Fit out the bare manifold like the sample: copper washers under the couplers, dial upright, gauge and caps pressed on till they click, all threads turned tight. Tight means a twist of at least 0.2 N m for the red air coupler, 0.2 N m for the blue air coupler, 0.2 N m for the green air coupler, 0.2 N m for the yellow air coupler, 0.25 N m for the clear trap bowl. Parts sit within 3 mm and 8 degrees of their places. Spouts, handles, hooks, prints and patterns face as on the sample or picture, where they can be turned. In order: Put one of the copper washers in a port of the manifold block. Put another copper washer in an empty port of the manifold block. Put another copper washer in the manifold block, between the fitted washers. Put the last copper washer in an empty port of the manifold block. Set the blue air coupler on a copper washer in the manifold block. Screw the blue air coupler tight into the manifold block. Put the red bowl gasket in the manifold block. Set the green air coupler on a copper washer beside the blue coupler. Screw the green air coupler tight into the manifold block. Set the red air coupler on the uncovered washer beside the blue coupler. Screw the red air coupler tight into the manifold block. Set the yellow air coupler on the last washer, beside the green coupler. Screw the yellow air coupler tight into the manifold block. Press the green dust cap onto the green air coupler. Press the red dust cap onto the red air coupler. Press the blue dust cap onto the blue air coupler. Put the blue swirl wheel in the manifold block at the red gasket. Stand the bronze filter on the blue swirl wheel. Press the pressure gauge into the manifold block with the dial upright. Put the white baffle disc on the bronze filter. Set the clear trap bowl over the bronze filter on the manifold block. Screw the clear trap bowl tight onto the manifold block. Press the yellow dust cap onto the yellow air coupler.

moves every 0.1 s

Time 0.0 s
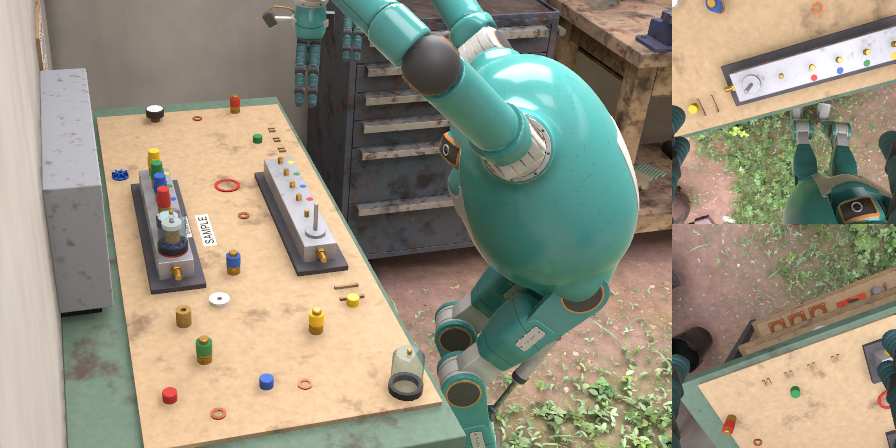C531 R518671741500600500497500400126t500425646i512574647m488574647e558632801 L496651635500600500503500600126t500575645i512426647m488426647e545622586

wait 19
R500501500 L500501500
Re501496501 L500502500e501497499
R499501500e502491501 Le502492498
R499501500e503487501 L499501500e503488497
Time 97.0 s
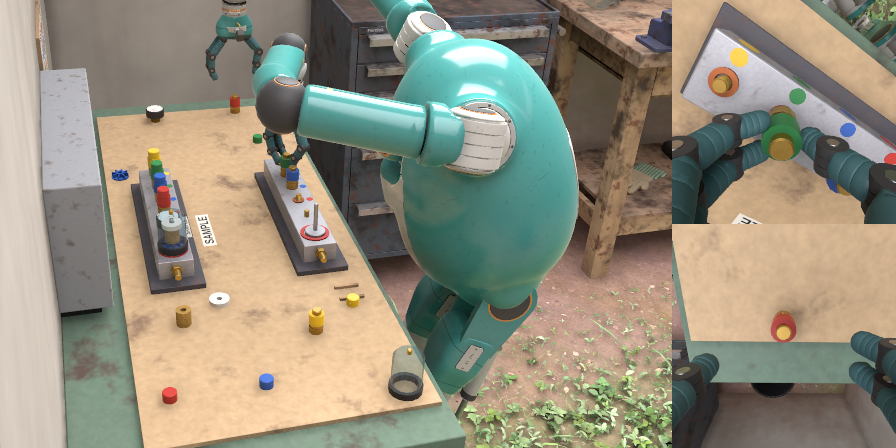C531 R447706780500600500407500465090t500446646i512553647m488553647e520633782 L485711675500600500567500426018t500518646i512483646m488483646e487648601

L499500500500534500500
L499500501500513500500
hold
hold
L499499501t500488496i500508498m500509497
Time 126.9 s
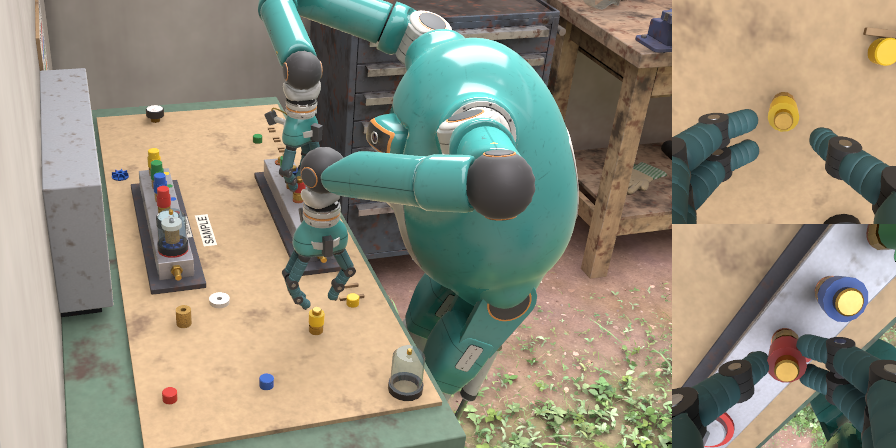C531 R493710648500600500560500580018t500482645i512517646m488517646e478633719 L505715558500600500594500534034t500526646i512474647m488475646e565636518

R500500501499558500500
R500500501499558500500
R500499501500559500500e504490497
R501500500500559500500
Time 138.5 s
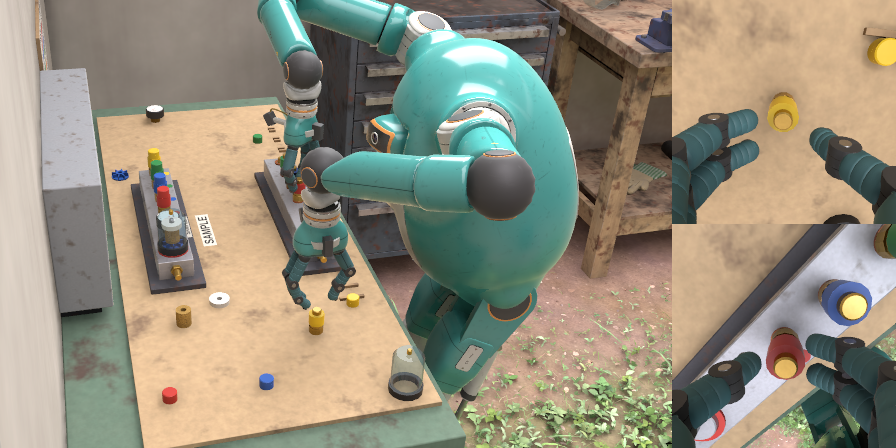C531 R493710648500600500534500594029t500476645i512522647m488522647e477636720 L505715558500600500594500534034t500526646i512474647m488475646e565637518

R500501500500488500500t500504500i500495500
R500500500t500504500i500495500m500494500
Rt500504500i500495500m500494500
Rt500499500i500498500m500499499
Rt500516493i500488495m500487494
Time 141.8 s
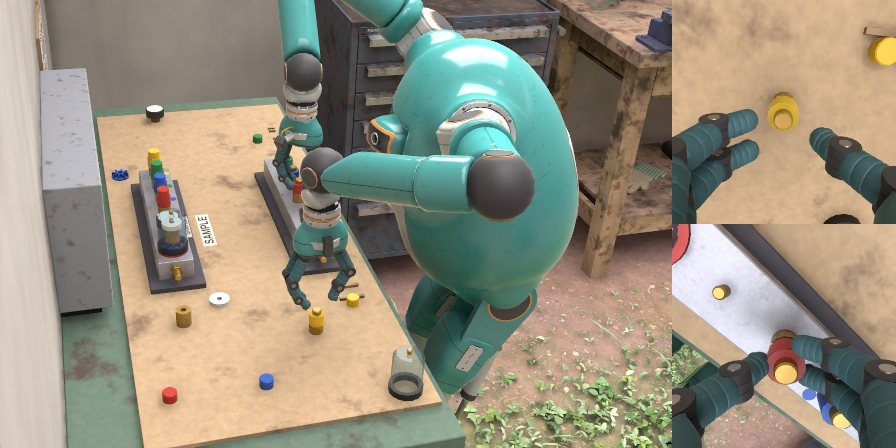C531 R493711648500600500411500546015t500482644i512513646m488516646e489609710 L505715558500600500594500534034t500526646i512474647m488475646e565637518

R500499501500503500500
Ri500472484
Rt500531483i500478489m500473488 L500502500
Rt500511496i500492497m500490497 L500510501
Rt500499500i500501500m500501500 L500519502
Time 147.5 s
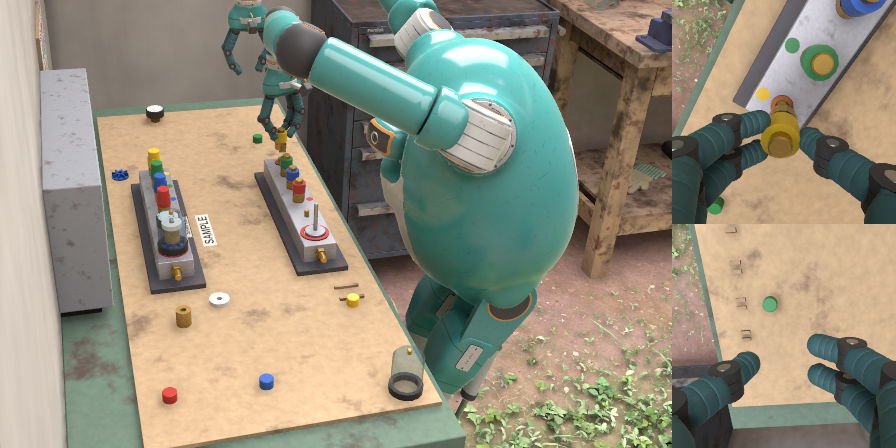C531 R459686739500600500404500472032t500475645i512524646m488524647e522625779 L480703689500600499430500429018t500518645i512483646m488482647e494630617

hold
hold
hold
L501505500
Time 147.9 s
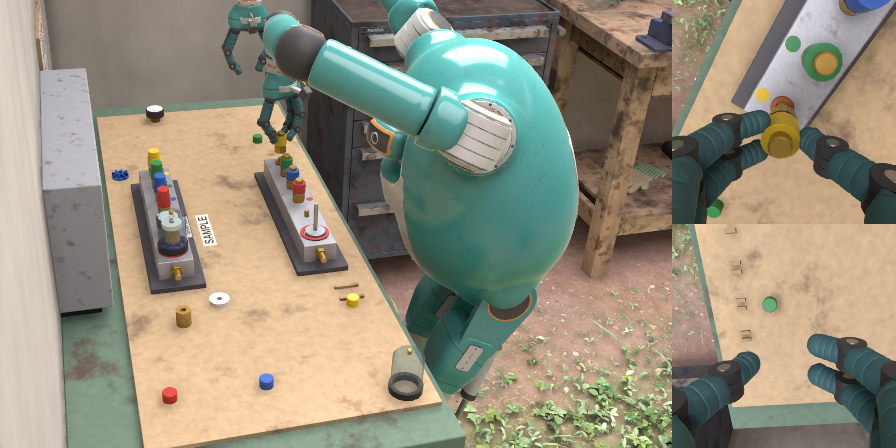C531 R459686739500600500404500472032t500475645i512524646m488524647e522625779 L480704689500600500430500429018t500518645i512483646m488482647e494631617

L501509500
L500510500
L500507500
L500506499
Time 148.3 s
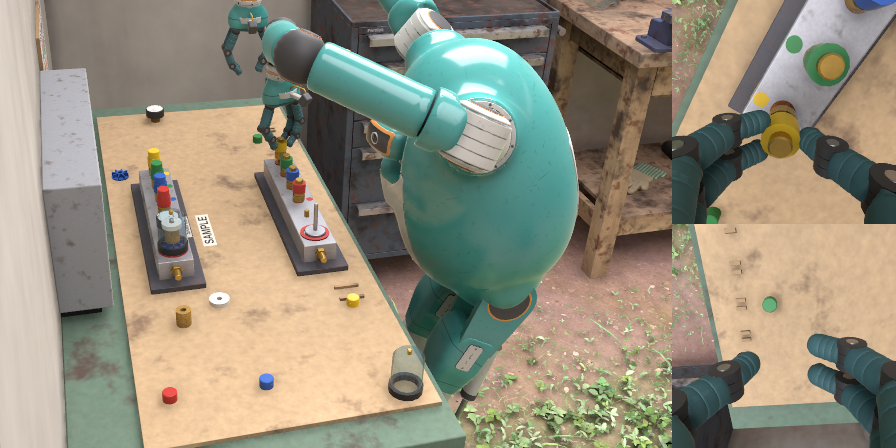C531 R459686739500600500404500472032t500475645i512524646m488524647e522625779 L481708689500600500430500429018t500518645i512483646m488482647e493633617

L500506499
L500504500
hold
hold
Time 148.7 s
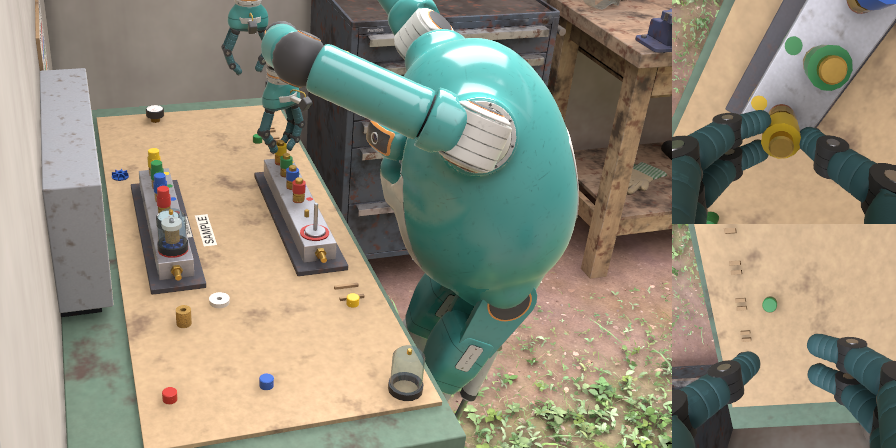C531 R459686739500600500404500472032t500475645i512524646m488524647e522625779 L481710688500600500430500429018t500518646i512483646m488483647e493633617

L500500501500525500500t500485494i500510497m500511496
L500500501500550500500m500512496
L500500501500559500500t500484493i500511496
L500500501500559500500
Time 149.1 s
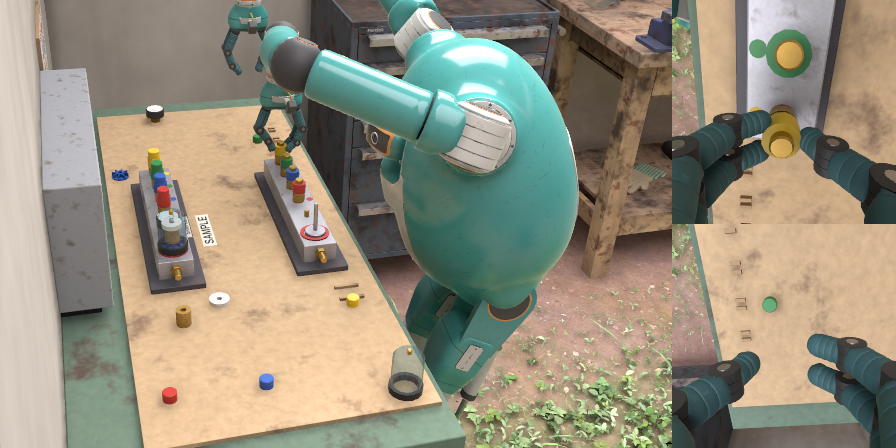C531 R459686739500600500404500472032t500475645i512524646m488524647e522625779 L480710689500600500402500480018t500518646i512483646m488483646e492637616

L500500501500559500500
L501500501500560500500
L501500501500560500500
L501500501500560500500
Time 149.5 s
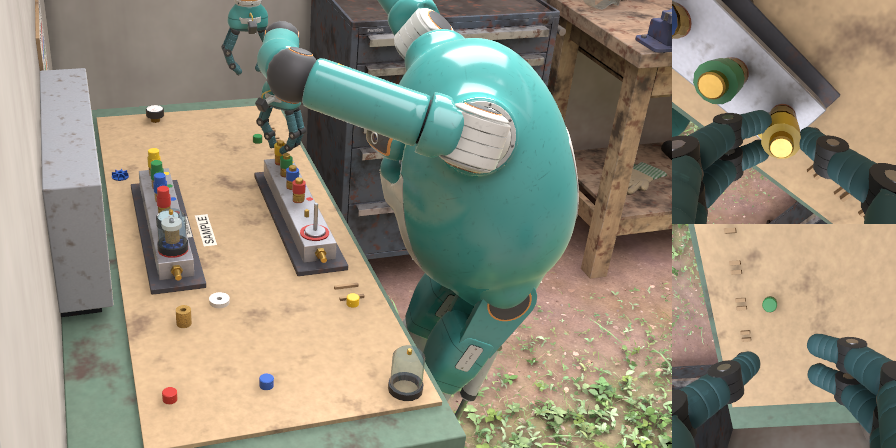C531 R459686739500600500404500472032t500475645i512524646m488524647e522625779 L480710689500600500422500563017t500518645i512483646m488483646e490641615

L501500500500560500500
L501500500500560500500
L501500500499560500500
L501499500500559500500
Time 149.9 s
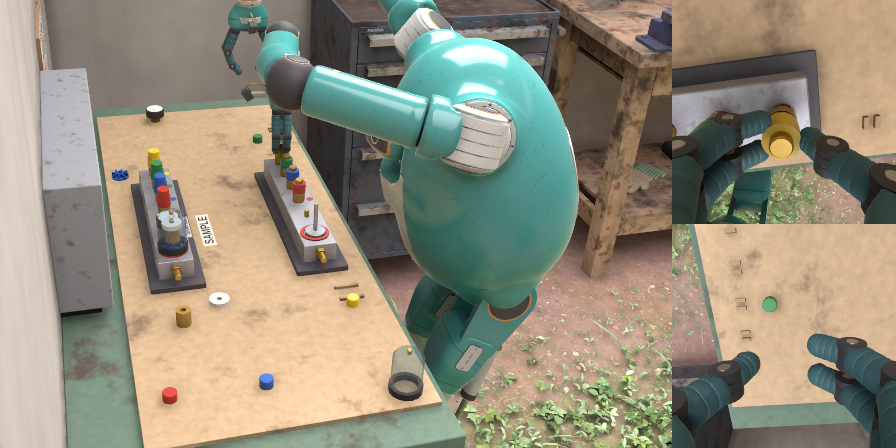C531 R459686739500600500404500472032t500475645i512524646m488524647e522625779 L481710689500600500501500600017t500518645i512483646m488483646e490644615

L501500499500559500500
L500500499500560500500
L500499499500560500500
L500499499500559500500
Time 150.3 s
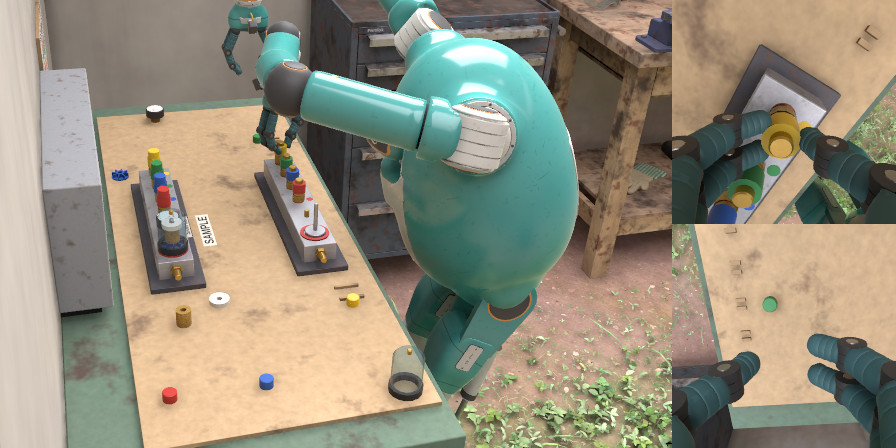C531 R459686739500600500404500472032t500475645i512524646m488524647e522625779 L481710689500600500578500562017t500518645i512483646m488483647e489647615

L500500499500559500500
L499500499500560500500
L499499499500560500500
L499500499500560500500
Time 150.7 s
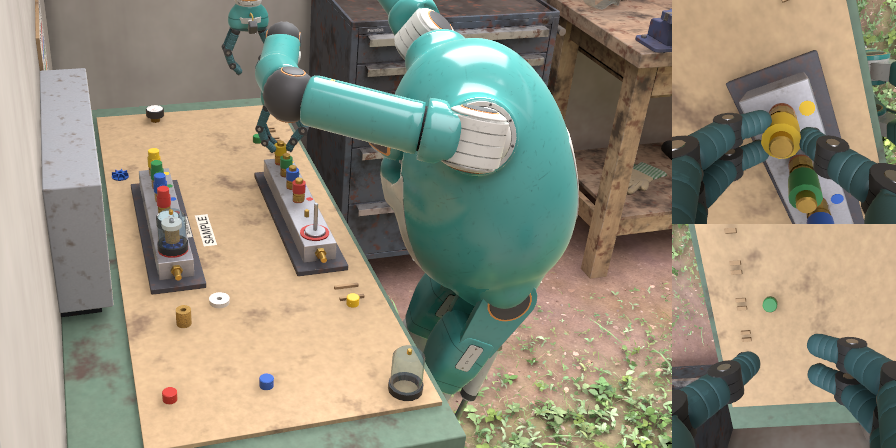C531 R459686739500600500404500472032t500475645i512524646m488524647e522625779 L481710689500600500598500478017t500518645i512483646m488483647e489649614

L499500499500559500500
L499499500499556500500
L499499500499535500500
L499499500500513500500
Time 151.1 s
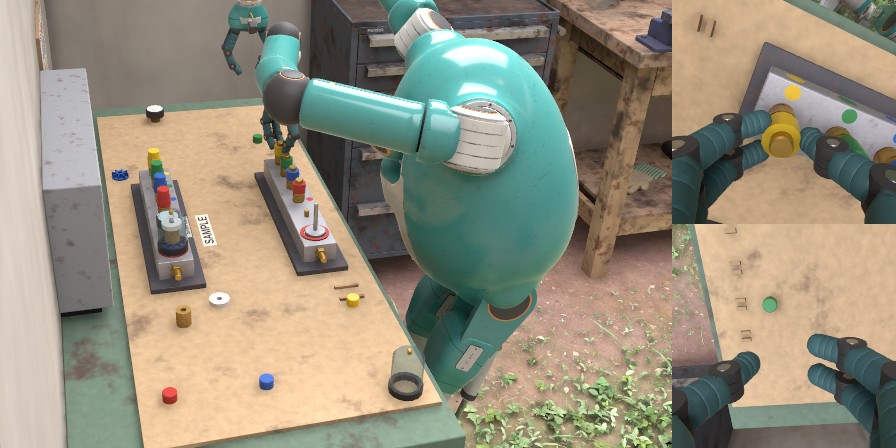C531 R459686739500600500404500472032t500475645i512524646m488524647e522625779 L481710689500600500557500418017t500518645i512484646m488483647e489650614

hold
hold
Lt500488496i500508498m500509497
L499499500500496500500t500496499i500503499m500503499
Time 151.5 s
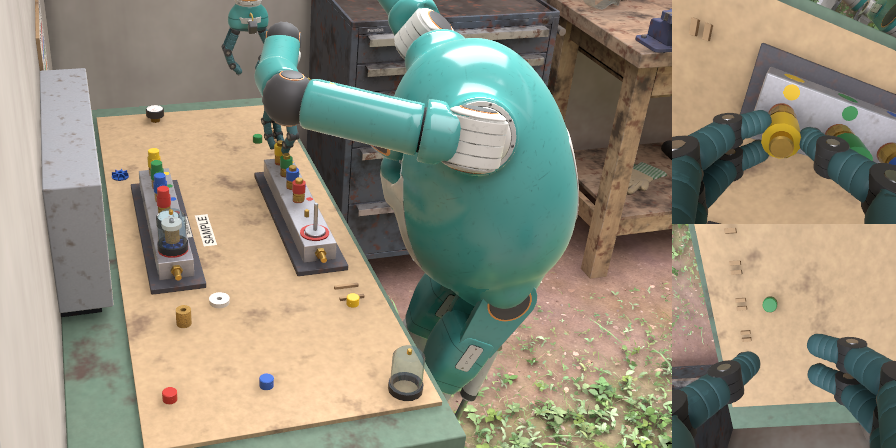C531 R459686739500600500404500472032t500475645i512524646m488524647e522625779 L481710689500600500556500417018t500518646i512483647m488483647e489650614

L499497500500475500500t500501500i500499500m500499500
L500496501500454500500t500502500i500498500m500498500e501491501
L500496501500444500500t500503499i500497500m500497500
L500498501500442500500t500503499i500496500m500496500
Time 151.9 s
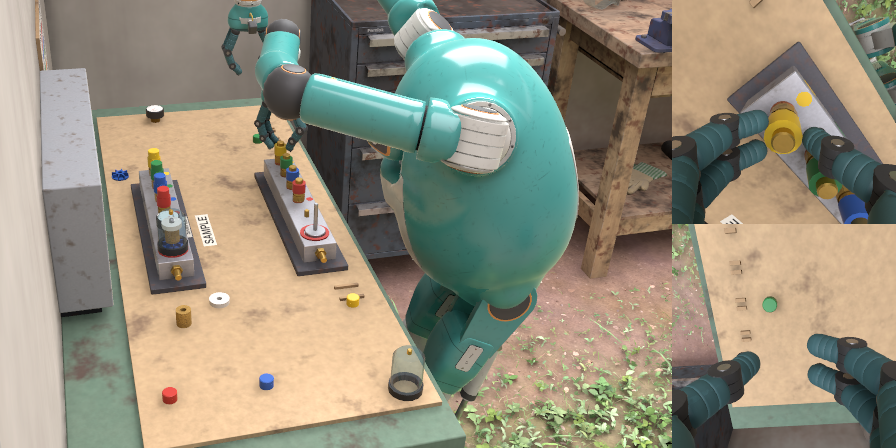C531 R459686739500600500404500472032t500475645i512524646m488524647e522625779 L481709689500600500595500470024t500522646i512481647m488480647e489648614

L500500500500441500500t500503499i500496500m500496500
L500501500500441500500t500502500
L500500500500442500500
L500500501500441500500i500499500
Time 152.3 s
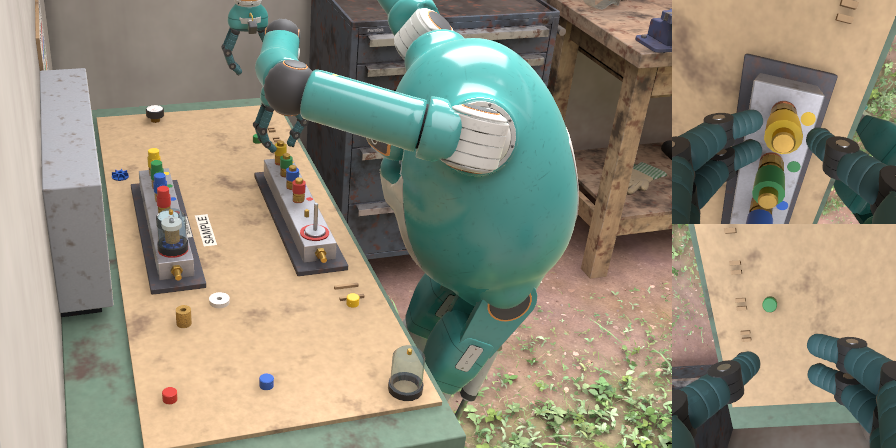C531 R459686739500600500404500472032t500475645i512524646m488524647e522625779 L481709689500600500584500554030t500524645i512478647m488477647e489646615

L500500501500441500500
L500500500500442501500
L500500500500442501500
L500500500500441500500
